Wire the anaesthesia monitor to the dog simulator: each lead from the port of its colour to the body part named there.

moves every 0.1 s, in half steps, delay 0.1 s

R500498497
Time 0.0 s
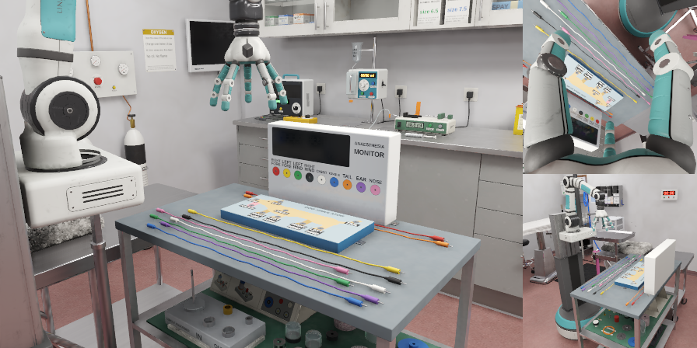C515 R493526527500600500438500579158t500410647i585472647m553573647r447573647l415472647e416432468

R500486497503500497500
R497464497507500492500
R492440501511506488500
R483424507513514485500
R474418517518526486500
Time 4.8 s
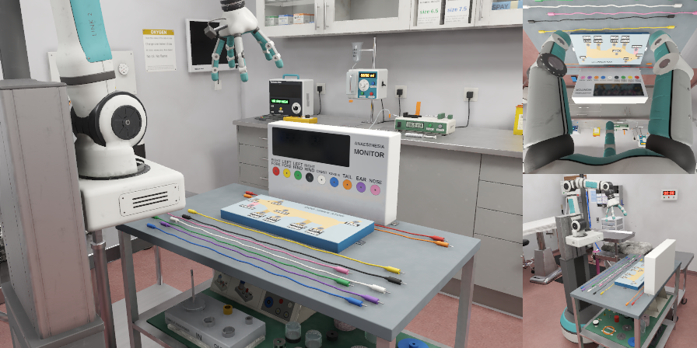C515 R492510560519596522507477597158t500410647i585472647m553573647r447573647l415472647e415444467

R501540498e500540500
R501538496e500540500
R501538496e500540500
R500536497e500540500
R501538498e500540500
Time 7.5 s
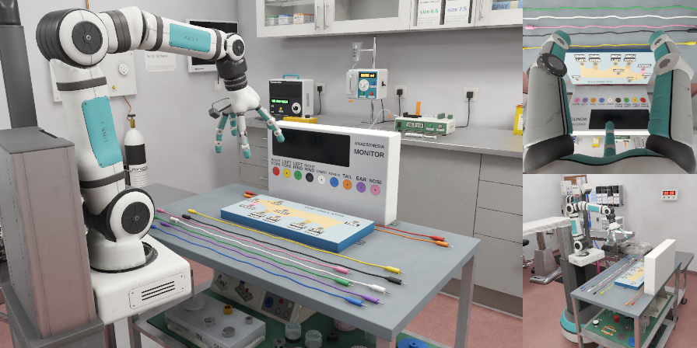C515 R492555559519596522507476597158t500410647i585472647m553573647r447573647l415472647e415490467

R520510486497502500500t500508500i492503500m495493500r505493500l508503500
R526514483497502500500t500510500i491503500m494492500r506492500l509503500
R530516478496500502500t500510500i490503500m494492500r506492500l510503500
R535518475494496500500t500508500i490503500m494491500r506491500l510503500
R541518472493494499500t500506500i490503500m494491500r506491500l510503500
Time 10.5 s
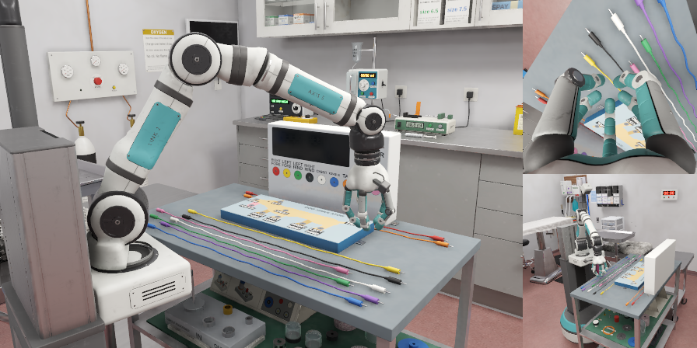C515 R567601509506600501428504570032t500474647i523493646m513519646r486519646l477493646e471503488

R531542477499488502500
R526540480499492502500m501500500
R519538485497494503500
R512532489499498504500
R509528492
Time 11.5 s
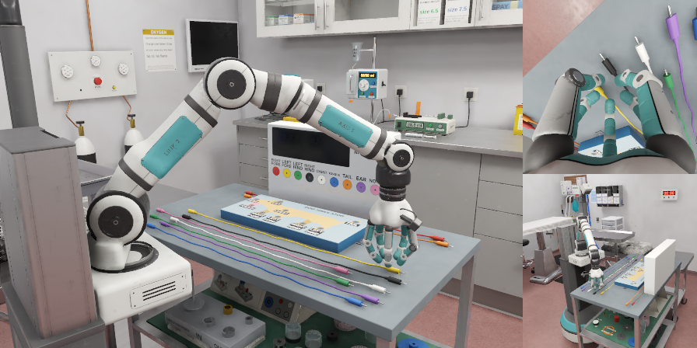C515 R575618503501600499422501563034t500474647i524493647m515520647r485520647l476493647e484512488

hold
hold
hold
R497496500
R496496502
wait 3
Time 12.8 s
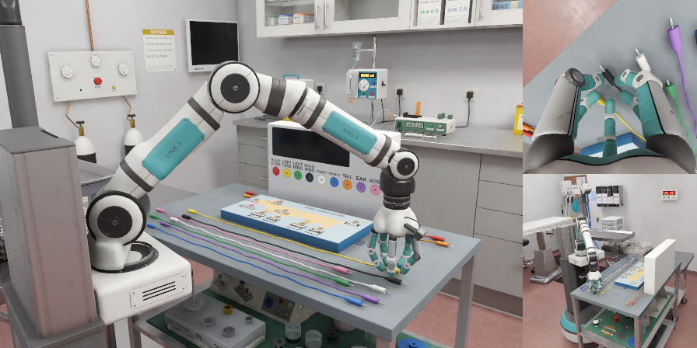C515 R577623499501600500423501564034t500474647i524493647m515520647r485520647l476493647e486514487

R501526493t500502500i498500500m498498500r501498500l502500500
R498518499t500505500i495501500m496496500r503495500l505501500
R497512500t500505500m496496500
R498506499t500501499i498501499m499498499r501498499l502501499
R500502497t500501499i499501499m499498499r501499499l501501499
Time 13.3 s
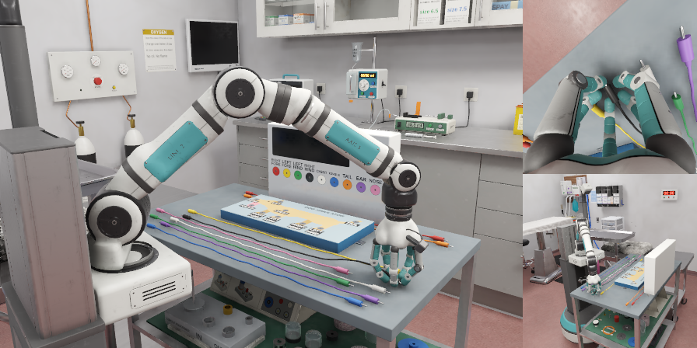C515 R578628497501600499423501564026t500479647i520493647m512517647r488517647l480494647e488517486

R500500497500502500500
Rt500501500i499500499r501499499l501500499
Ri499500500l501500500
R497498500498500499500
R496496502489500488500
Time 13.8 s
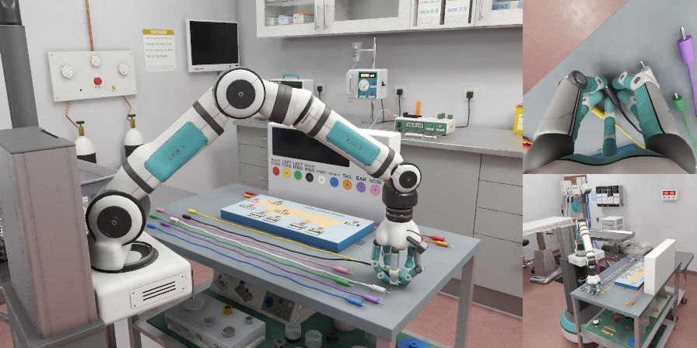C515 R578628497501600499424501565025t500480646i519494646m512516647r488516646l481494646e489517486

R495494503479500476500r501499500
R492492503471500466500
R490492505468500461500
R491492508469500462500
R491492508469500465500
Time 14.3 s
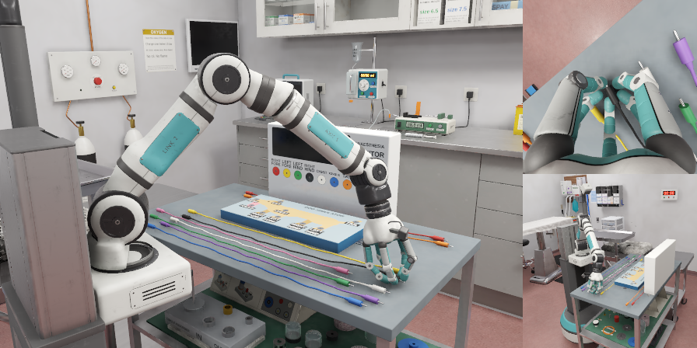C515 R577627497530592474430540560024t500480646i519494646m512516646r488515646l481494646e479509492

R492494506469500465500
R492496506469500465500
R493496505477500472500
R499496502489500485500
hold
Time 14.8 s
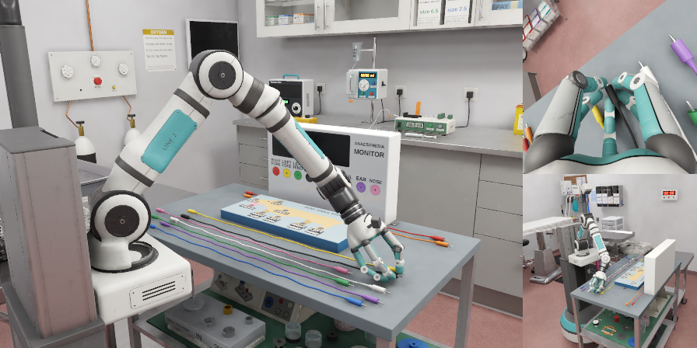C515 R576626499551573456444568548024t500480646i519494646m512516646r488515646l481494646e476508499

R500498497
hold
Ri499500499m499499499l501500499
R496496499489500488500t500505498i493502496m495494496r505494496l507502496
R494492500474500469500t500511495i485505492m490487491r510487491l515505492
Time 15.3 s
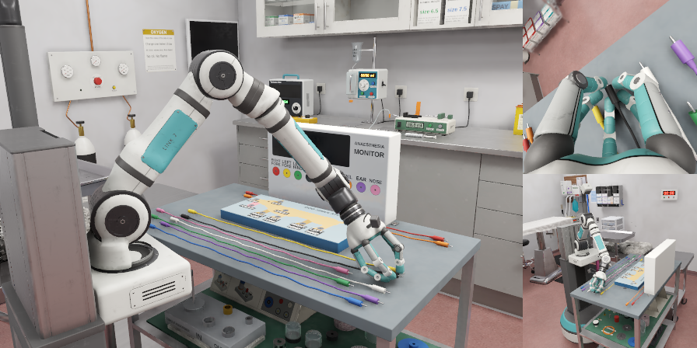C515 R576625498554570453447571545022t500480646i517494645m511514646r489515646l483494645e476509500

R493492505472500465500
R496494505483498477500t500512493i484505490m489486489r511486489l516505490
R497496500492498491500m490488491r509488491
Rt500507496i488504493m492490493r508490493l512504493
Rt500504498i492504495m495494496r505494496l508503495
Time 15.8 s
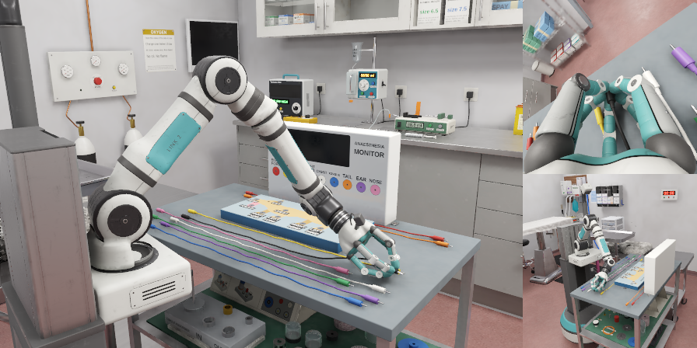C515 R576624499565552445460585534009t500486643i511496642m507509642r493509642l488496642e477512505

hold
R501500496508502509500
R504504493522502527500
R506506490532500539500t500505497i491504494m494493495r506493495l510504494
R508504491535500539500t500507496i489505493m493491493r507491493l512504492
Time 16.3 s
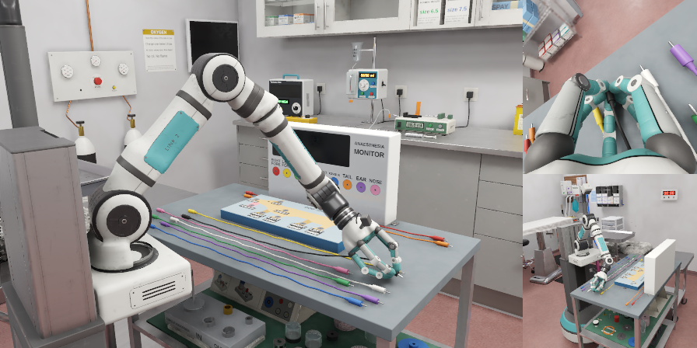C515 R576625498554570453447572545010t500486644i511496643m508509643r492509643l488496643e476509500

R509500492531500535500t500509495i487505491m491489492r508489492l514505491
R505498497518498522500t500509494i486506490m491488491r509489491l515505490
hold
R496498499502500501500m491489491
hold
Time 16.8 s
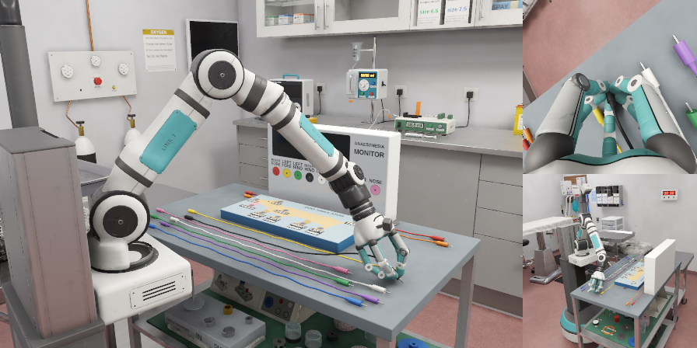C515 R577626498542584465436555554009t500486643i511496642m508509643r493509643l489496643e477508495

R498498499t500504497i491504494m494494495r505494495l509503494
R498496499t500504498i492503495r504494496l509503495
R496486502501500498500t500504498m495494496
R492470506503498497500r505494496
R485452517504498495500i492504495l509503494
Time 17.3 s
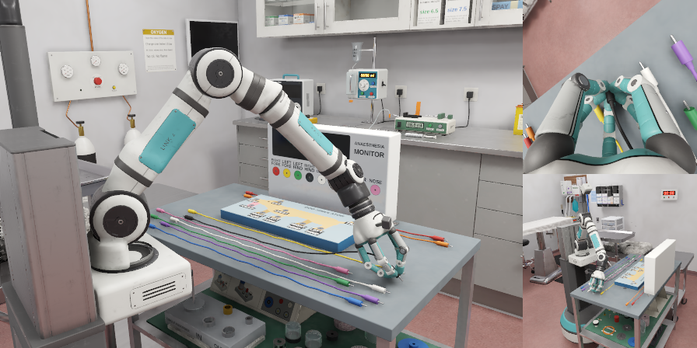C515 R576623498543584466436555554010t500486643i511496643m508509643r492509643l488496643e474506495

R476438530504498495500
R462432552507498501500
R452432572512498508500
R446442586515498513500t500506496i489505493m493492493r506492494l512504492
R442452593517498517500t500507496i487505492m492490492r507490493l514505491
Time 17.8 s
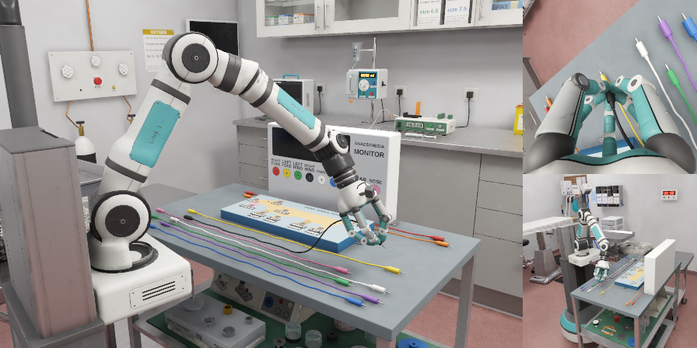C515 R568607512542587472435550557010t500486643i512496643m508509643r492509643l488496643e464500495

R441464597519498524500t500509495i485506490m491489491r509489491l516505489
R441472597520498528500
R441480600525496532500t500510494m490487490r510488490l515505490
R441488600526492534500i485505490
R441496600528490538500
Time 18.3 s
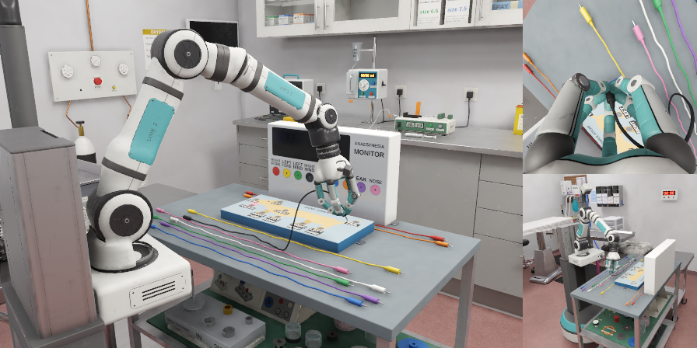C515 R549600543517598493423518561008t500487643i511496642m507509643r493509643l489496643e458498498

R441504600528490541500
R442516599528488541500
R444526597528488541500
R453536581522488535500
R464546562515490529500
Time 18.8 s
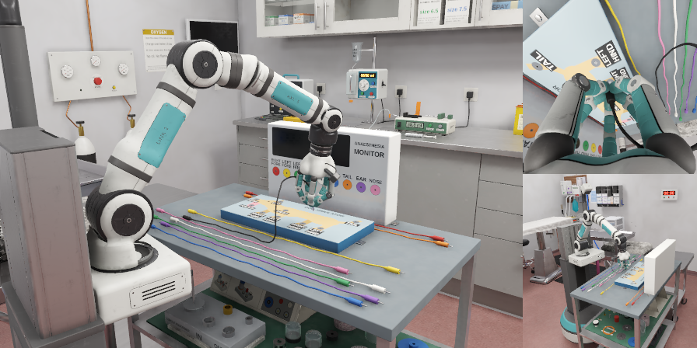C515 R534604568484598515418478553008t500487643i511496642m507509643r493509642l489496643e465503505

R477546538507494519500
R488540519501496511500
R495524506t500506497i490504494m493492494r507492494l510503494
Ri491504495m494493495r506493495l509503495
Rt500505497
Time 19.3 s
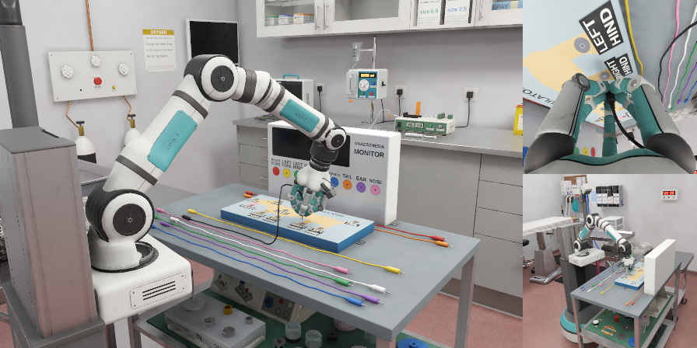C515 R529613576471594517419466548009t500486643i511496643m508509643r493509643l488496643e472511512

Rt500506497
Rm493492494
hold
R501498496r507492494l510504494
Ri490504494
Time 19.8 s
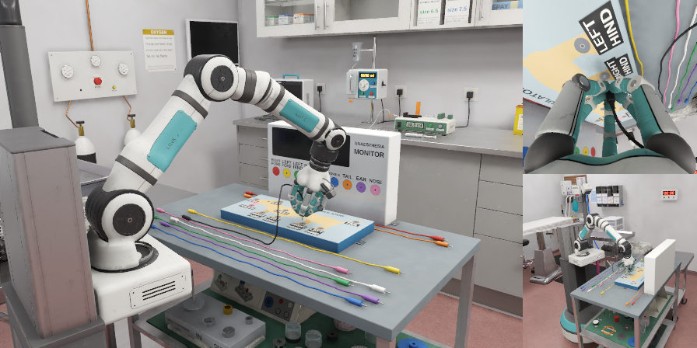C515 R530613576471594517419466548009t500486644i511496643m508509643r493509643l488496643e472511512

hold
hold
R500502500
R500506500
R500510500
R500512497
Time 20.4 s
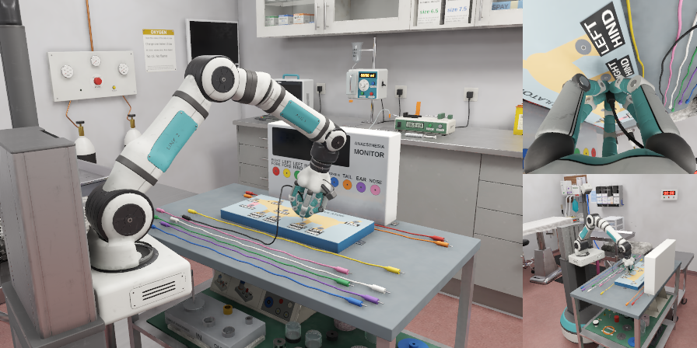C515 R530615576471594517419466548009t500486644i511496643m508509643r493509643l488496643e473511512

R500514497
R500512497
R498506499
Rt500508496i488504493m492490493r508490493l512504493
Rt500509495i486505491m490488491r509488491l514505491
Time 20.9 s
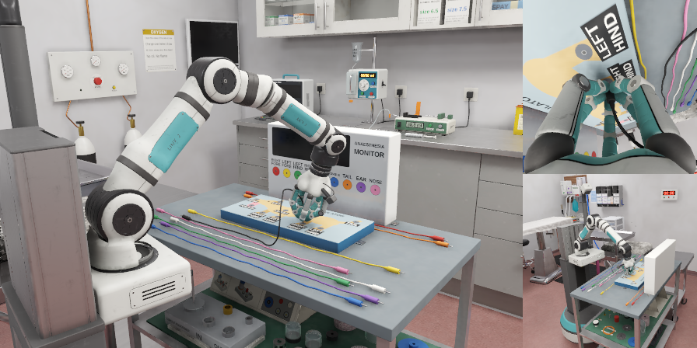C515 R530617576471594517419466548009t500486644i511496643m508509643r493509643l488496643e474512512

Rt500511493i484506489m489486489r511486489l517505489
Rt500515491i479507485m486482485r514482485l521507485
R498504499t500525481i467511470m479472469r521472470l533511470
R498508499t500528477i463512462m476469462r523469462l537512462
R498516499t500528476m476469461r523469461
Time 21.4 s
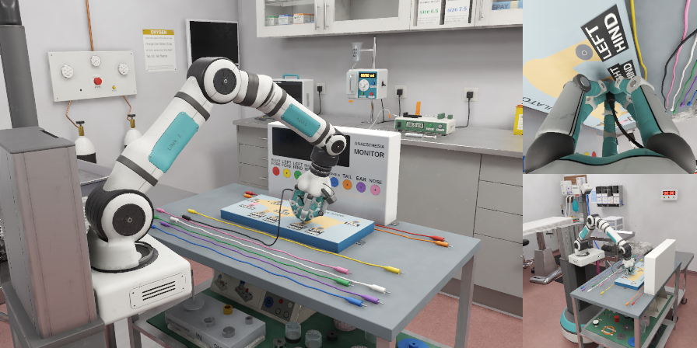C515 R530618576471594517419466548006t500488643i510496642m507508643r493508643l489497642e474512513

R498524499i463512462l537511462
R498526499
R497532497
hold
R496528499
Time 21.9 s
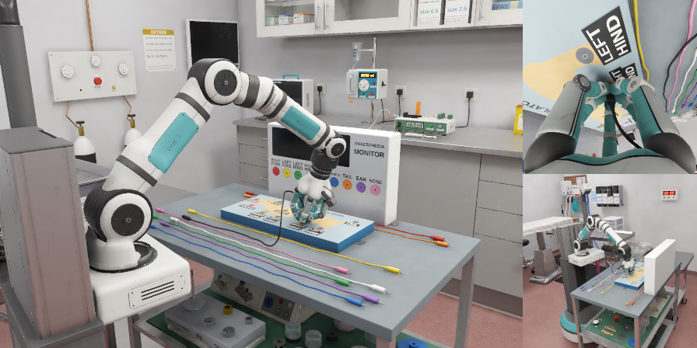C515 R530620576472594518419466548006t500489642i510497642m507509643r493509643l489498642e475513513

R498522499
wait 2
R498512499
R498504499
R498500499
R498496499t500526479i464511464r523469462l537510464
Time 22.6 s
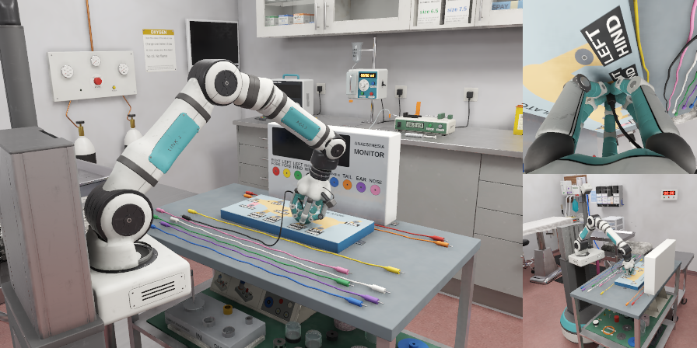C515 R530620576471594517419467548006t500489642i510497642m507509643r493509643l489498642e474513513

R500498497t500519487i472509476m482475474r518475475l529508476
Rt500504498i491503495m494492494r506492494l509502495
R500498497t500492504i507497504m504506503r496506503l493497504
R500494497t500490504i510497504m505509503r494508503l490496504
R498488499t500490504i511496504m506509503r494509503l490496504
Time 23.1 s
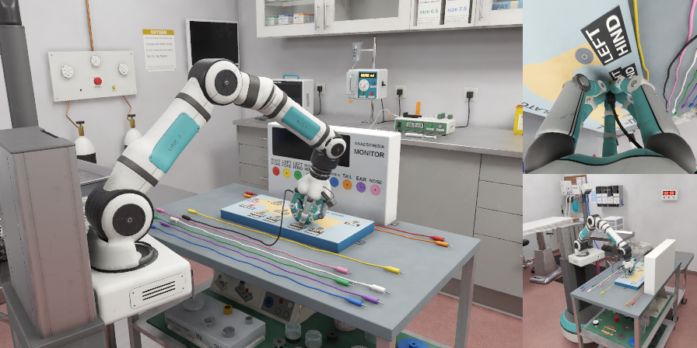C515 R530619576471594517419466548016t500484645i515495645m510513645r491513645l485495645e474513513

R497482497t500492503i507498502m504506502r496506502
R498486496i502499501m501502501r499502501l498499501
R500492497t500501500i499500500m500499500r500499500
Rm499499500
Rl501500499
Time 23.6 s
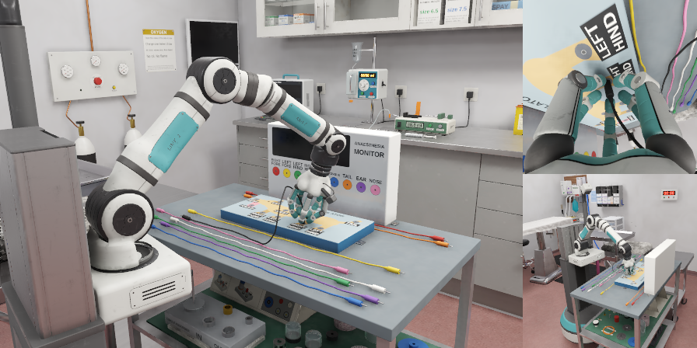C515 R530617576471594517419466548028t500477647i521493647m513517647r487518647l479493647e473512512

hold
hold
R502484494503500497500t500499500i501500500m501501500r500501500l499500500
R505466491504502495500t500496499i504499500m503503500r498503500l496499500
R508444485504504493500
R509428478506504490500
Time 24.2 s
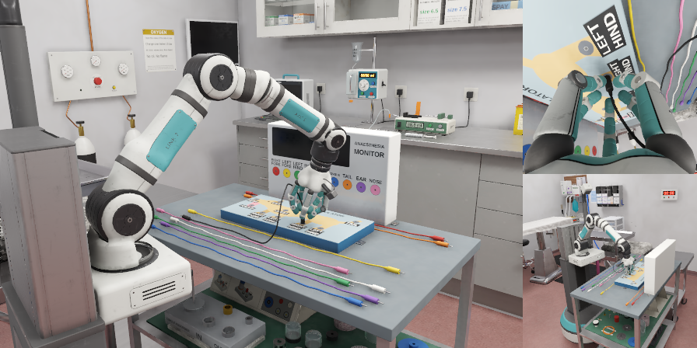C515 R531610574475595520419468549032t500476646i522493647m514519647r486519646l478493646e470509509

R513408467509506487500t500499500
R517394454509506481500m500501500
R518394441507506477500
R515402428504506474500
R517420414498506472500
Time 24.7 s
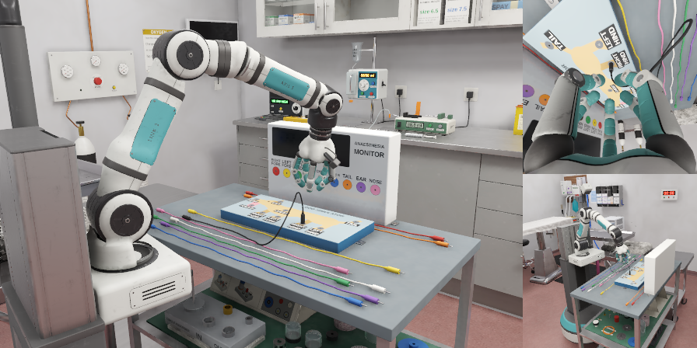C515 R536584561494596528417480552034t500475646i524492647m515520647r485520647l476492646e454496495

R518442401495506472500
R519474391490508475500
R518506385486508480500
R517536390484506488500
R515556396483506495500
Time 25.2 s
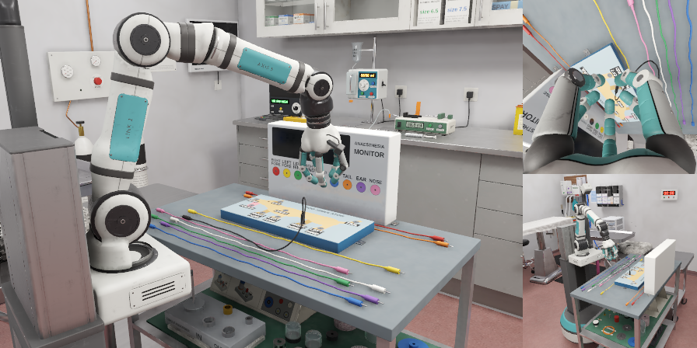C515 R542580532516597518418502558034t500475646i524492647m515520647r485520647l476492646e441491485

R512572404483508501500
R510582413483508504500
R509592420484506510500
R507594429487506512500
R506588444491506513500
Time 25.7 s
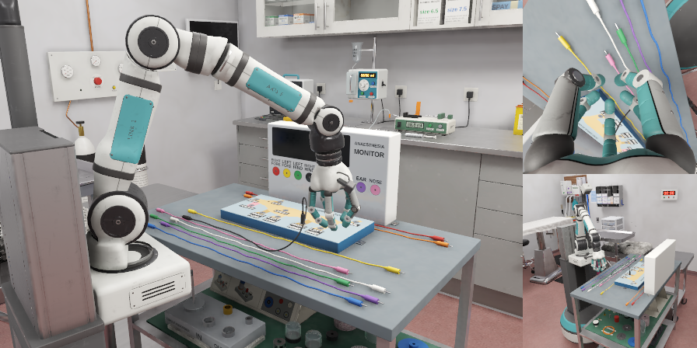C515 R544600510511599505421506561034t500475646i524492647m515520647r485520647l476492646e447492484

R504578459494506513500
R501560474495504512500
R499542489496502507500
R500522494499502504500
hold
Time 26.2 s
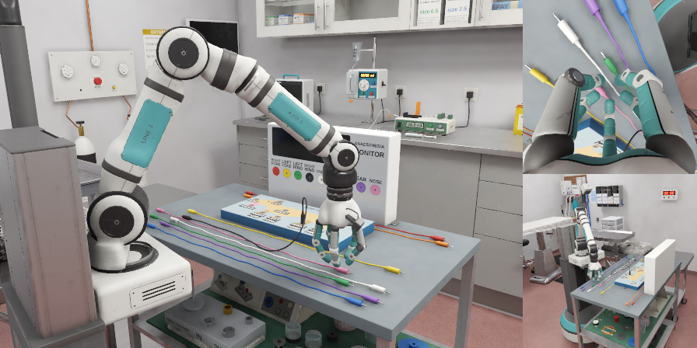C515 R545618502501600500423501564034t500475646i524492647m515520647r485520647l476492646e461497486

R498498499500500500500
hold
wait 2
R497498500
hold
hold
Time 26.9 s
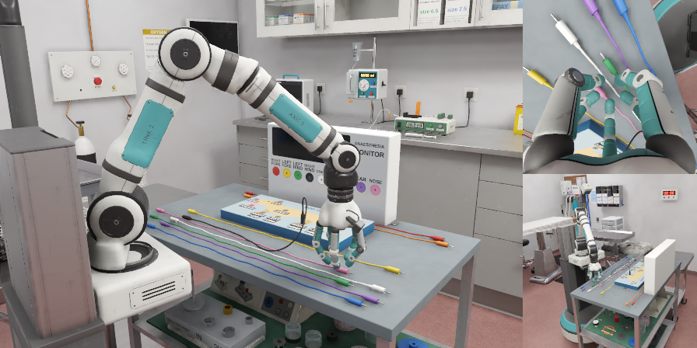C515 R545618502501600500423501564034t500475646i524492647m515520647r485520647l476492646e462498486

hold
R503508487
R507518474500502500500
R507526468500504500500
R505530473
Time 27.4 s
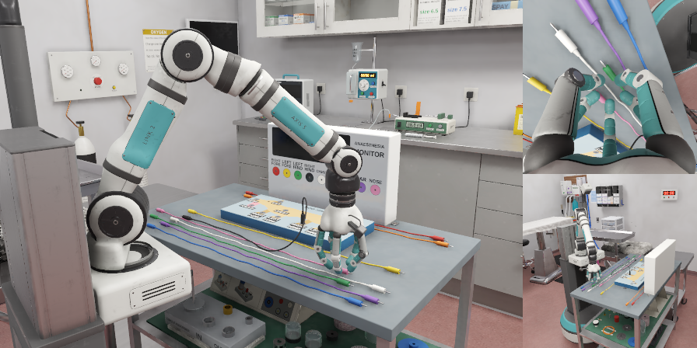C515 R546621499501600500424501565034t500475646i524492647m515520647r485520647l476492646e464498485

R503528481500502500500
R501524493t500501500i498501500m499498500r501499500l501500500
R497518497t500504500i495502500m497496500r503496500l504501500
R498512499m497496500
R500506497t500504500i496501500m497496500r503496500l504501500
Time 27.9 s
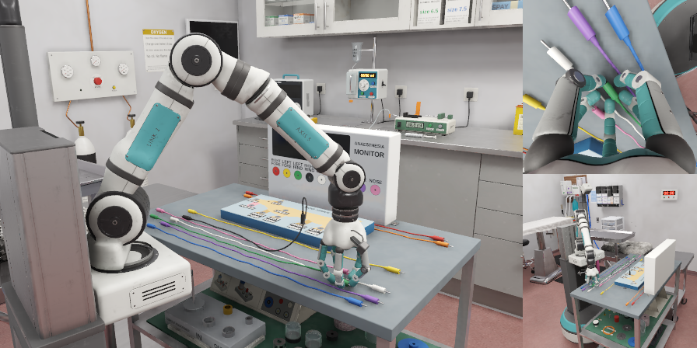C515 R547628496501600500425501566028t500478646i521494647m513518647r487517647l479493646e468501485

R501502496t500501500i498500499m499498499r501498499l501501500
Ri498500499m499498499r501498499l501500500
Rt500501500m499498499r502498499l501500500
hold
R498500499497500497500
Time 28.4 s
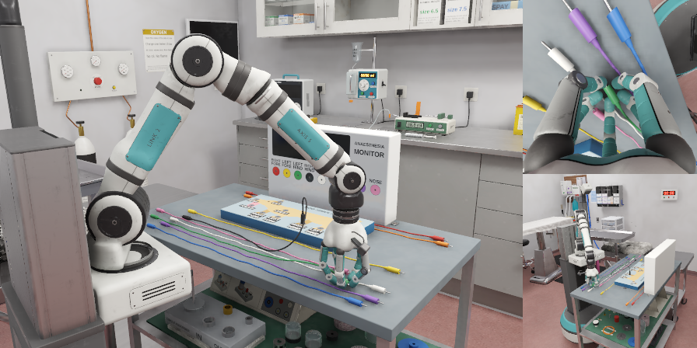C515 R547628496501600500425501566024t500479646i518494646m512516646r488515646l481495646e469501484

R496498499489500488500
R493494502479500476500i499501500
R492492503473500471500
R492492506471500466500m498499500
R492494506471500466500
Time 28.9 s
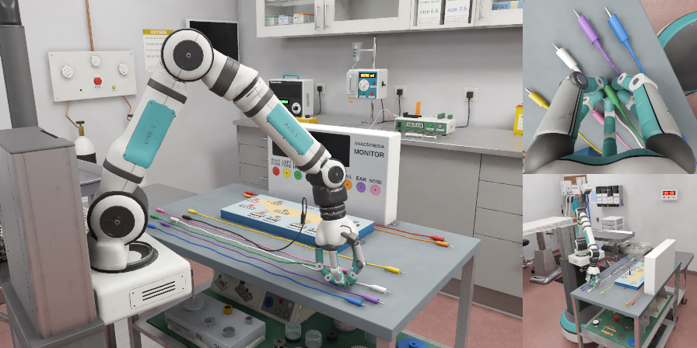C515 R547627496522596480428529563023t500480646i517495646m512515646r489515646l481494646e461498488

R492494506472500468500
R492494503472500468500
R492496503469500465500
R493496505471500466500
R499496504483500480500
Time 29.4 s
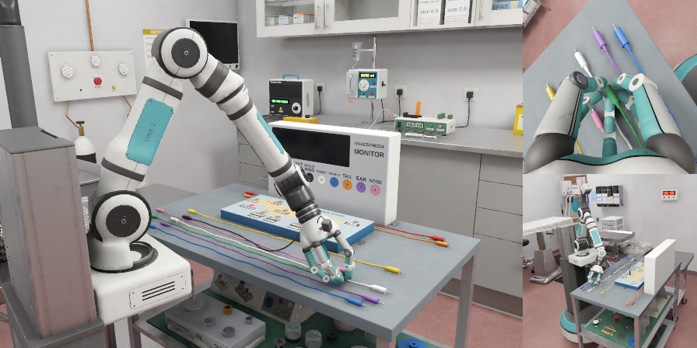C515 R545626497547578459441562551023t500480646i517495646m512515647r489515646l481494646e459497494

hold
hold
hold
hold
R497498497497500495500m499500499
